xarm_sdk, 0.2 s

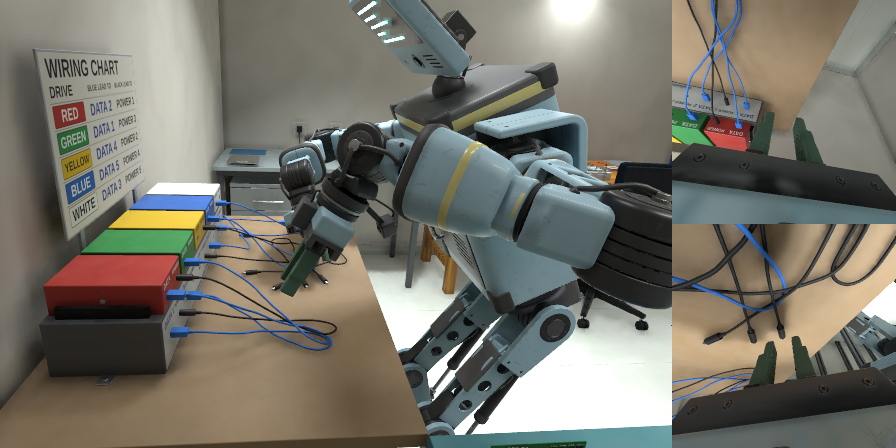R 377 -17 854, -26 43 -86, -87 -49 1, 23. L 451 391 1003, 49 1 -87, 0 100 1, 28. Base. Camera 458 948 1288, -11 -93 -34, -99 10 5
right.set_servo_cartesian([377.2, -16.9, 853.7, 179.2, 30.2, -61.1])
right.set_gripper_position(176)
left.set_servo_cartesian([450.9, 390.8, 1002.6, 179.5, 29.4, 179.7])
left.set_gripper_position(214)
base.move(0.0, 0.0, 0.0)

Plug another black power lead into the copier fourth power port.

right.set_servo_cartesian([371.0, -8.1, 837.0, 179.4, 30.2, -60.4])
left.set_servo_cartesian([450.8, 390.6, 1002.8, 179.5, 29.5, 179.7])
